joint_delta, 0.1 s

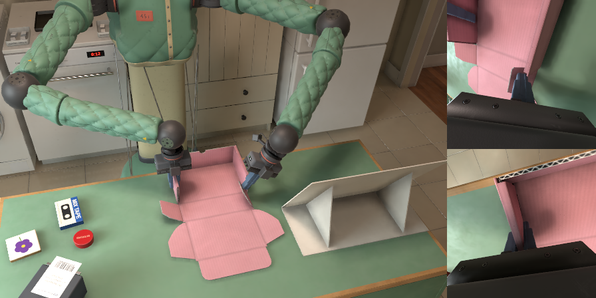R joints 79 27 -90 94 79 -85 63, 800 -14 28, 0 0 -100, -7 100 0, 9. L joints 94 44 -111 85 122 -56 31, 879 211 61, -2 -49 -87, -6 87 -49, 0. Torso joints 720. Base. Camera 1851 -88 1092, -74 17 -66, 20 98 3

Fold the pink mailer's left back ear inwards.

R500499500499500499501491 L509463476493462492550500
